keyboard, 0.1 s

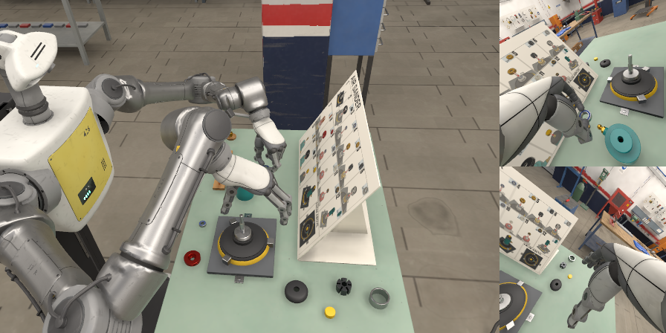R -16 594 543, 0 100 0, 99 0 -13, 104, tips 9 -10 133, 25 112 135, 7 113 135, -11 113 131. L 15 784 880, -12 99 -12, -68 1 74, 9, tips 17 -33 122, 19 -68 124, 7 -48 69, -11 -46 61. Base. Camera 910, -3 66 75, 100 4 0

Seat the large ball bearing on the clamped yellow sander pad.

L> a7 r5 s22 x9
